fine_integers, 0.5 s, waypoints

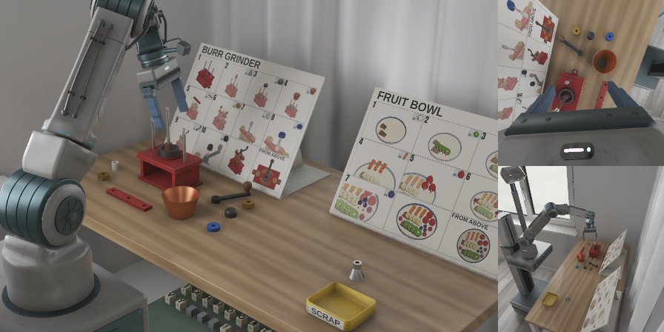R 561 265 201, 11 -27 -96, -93 -37 0, 102. Camera -546 -1069 858, 65 64 -41, 70 -71 1
56142,26544,20101,24421,-16655,3663,10179

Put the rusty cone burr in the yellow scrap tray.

59749,32379,13330,23832,-15561,5498,10179
